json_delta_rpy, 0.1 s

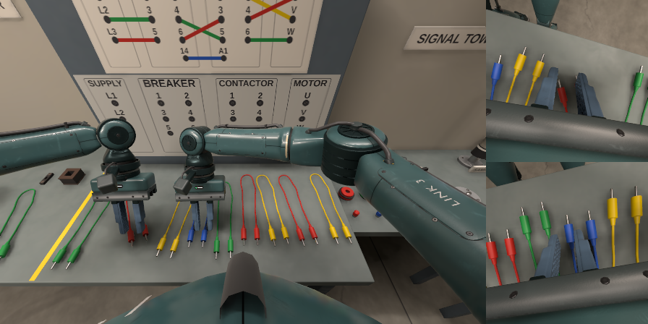R 355 97 42, -50 -2 -87, -3 100 0, 20. L 328 249 79, -50 -2 -87, -4 100 0, 26. Base. Head 0 44. Camera 111 0 491, 72 0 -69, 0 -100 0

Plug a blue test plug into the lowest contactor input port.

{"right": {"position": {"x": -3.2, "y": 1.7, "z": -5.9}, "rotation": {"roll": 0.2, "pitch": 0.0, "yaw": -1.0}}}
